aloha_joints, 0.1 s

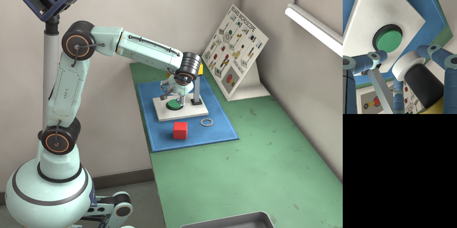R joints 14 1 98 41 83 -118, 426 65 97, -2 64 -77, -4 77 64, 55, tips 0 -31 144, 36 17 146, -32 16 145. Torso joints 57. Base. Camera 160 -1113 852, 16 80 -58, 97 -22 -3
[0.244, 0.020, 1.717, 0.722, 1.446, -2.063, 0.39, 0.000, -0.031, 0.144, 0.036, 0.017, 0.146, -0.032, 0.016, 0.145, 0.057, 0.000, 0.000, 0.000]

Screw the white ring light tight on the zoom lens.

[0.234, 0.065, 1.655, 0.699, 1.506, -2.102, 0.28, 0.000, -0.030, 0.144, 0.023, 0.013, 0.143, -0.022, 0.012, 0.142, 0.057, 0.000, 0.000, 0.000]
